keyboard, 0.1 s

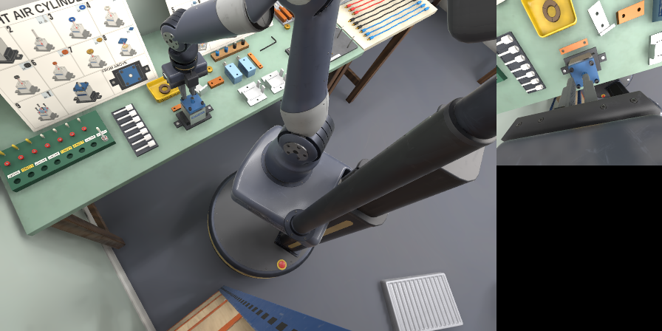R -92 678 517, -1 100 2, 84 -1 55, 17. Base. Camera 1608, 12 91 39, 99 -13 0

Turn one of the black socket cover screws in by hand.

> w1
